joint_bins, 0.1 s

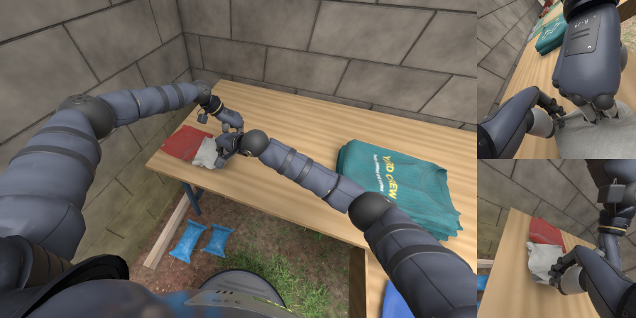R joints 53 7 -70 88 35 -57 24, 527 156 864, 11 13 -99, 62 77 17, 0, tips 14 38 125, 24 50 125, 6 52 127, -10 43 56, -22 42 51. L joints 82 33 -99 64 123 -53 -63, 624 143 864, 0 0 -100, -19 98 0, 0, tips 15 -35 125, 27 -49 125, 6 -50 126, -10 -43 56, -22 -42 51. Torso joints 686. Base. Head 12 52. Camera 124 16 1390, 60 13 -79, 21 -98 0

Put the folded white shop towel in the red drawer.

128 129 129 131 127 128 130 1 128 128 128 128 128 128 128 128 128 128 128 128 128 128 128 129 131 129 131 128 128 130 0 128 128 128 128 128 128 128 128 128 128 128 128 128 128 128 128 128 128 128 128 128
